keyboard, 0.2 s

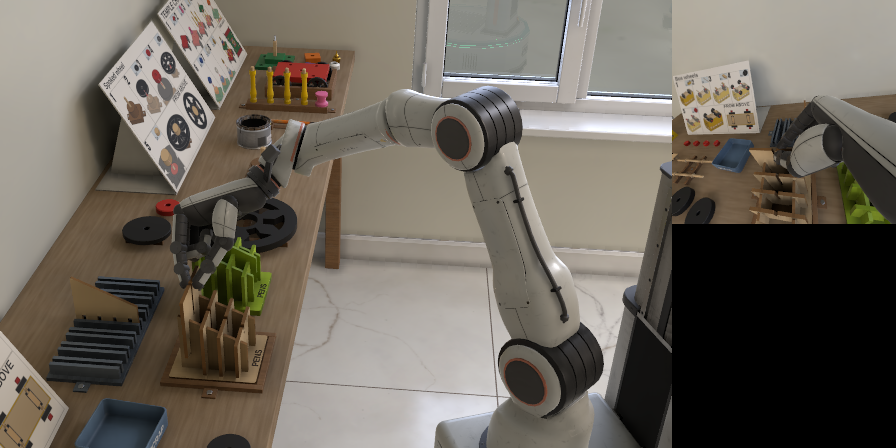R -230 864 1250, -16 69 -71, -97 1 23, 0, tips 21 56 176, 23 76 178, 9 64 89, -14 61 80, -31 59 72. Base. Camera 1023, 1 52 86, 100 -1 0

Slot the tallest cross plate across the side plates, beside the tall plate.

> f5
